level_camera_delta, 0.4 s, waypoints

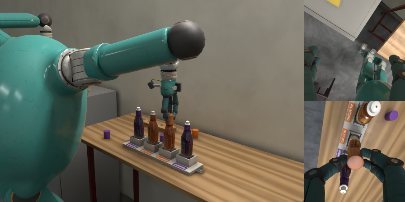R 64 329 993, 2 100 3, 39 -4 92, 23, tips 0 -21 146, 12 18 147, -12 20 147. L -536 205 1443, -1 100 -1, 97 0 -25, 126, tips 0 75 145, 12 -74 147, -12 -74 147. Base. Camera 501, 0 26 97, 100 0 0

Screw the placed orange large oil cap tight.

R499502501500582500481t500518493i500490496m500487496 L500499500 B500501500
